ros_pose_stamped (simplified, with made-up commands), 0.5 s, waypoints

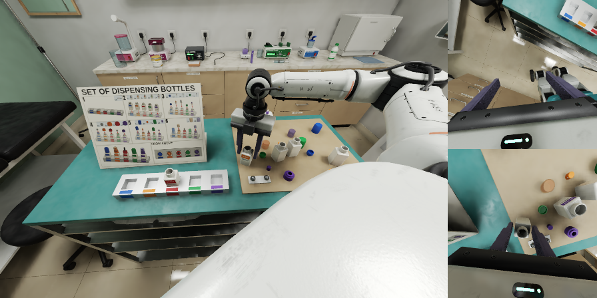R 395 -347 66, -1 0 -100, -87 -50 1, 52. L 330 310 250, 0 0 -100, 0 -100 0, 128. Base. Head -36 46. Camera 135 -47 485, 56 -41 -72, -59 -81 0
right_pose: {position: {x: 0.3954, y: -0.3470, z: 0.0658}, orientation: {x: 0.865, y: -0.502, z: -0.002, w: 0.002}}
right_gripper: {position: 0.0524}
left_pose: {position: {x: 0.3302, y: 0.3098, z: 0.2503}, orientation: {x: 1.000, y: 0.001, z: 0.000, w: 0.000}}
left_gripper: {position: 0.1280}
base: {forward: 0.0000, left: 0.0000, turn_left: 0.000}
head: {pan: -0.627, tilt: 0.803}

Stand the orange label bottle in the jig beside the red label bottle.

right_pose: {position: {x: 0.3948, y: -0.3470, z: 0.0614}, orientation: {x: 0.865, y: -0.502, z: -0.001, w: 0.001}}
right_gripper: {position: 0.0354}
left_pose: {position: {x: 0.3301, y: 0.3099, z: 0.2502}, orientation: {x: 1.000, y: 0.001, z: 0.000, w: 0.000}}
base: {forward: -0.0002, left: 0.0000, turn_left: 0.000}
